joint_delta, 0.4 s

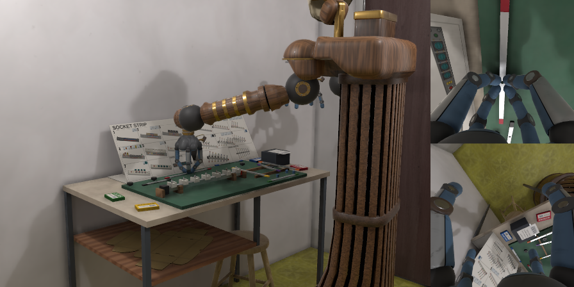R joints 102 116 -94 106 114 -79 -89, 450 -678 318, 0 0 -100, 0 100 0, 195, tips 0 -110 179, 109 0 179, 0 109 179, -109 0 179. L joints 25 74 -90 81 74 -88 91, 749 54 34, 0 0 -100, -83 -55 0, 12, tips 0 16 177, 15 -1 177, 2 -16 177, -15 2 177. Torso joints 342. Base. Camera -612 1918 573, 53 -83 -17, -84 -54 0

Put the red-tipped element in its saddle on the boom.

L502511506508509490499488t500497499i495502497m499505497r505498498 B500500500
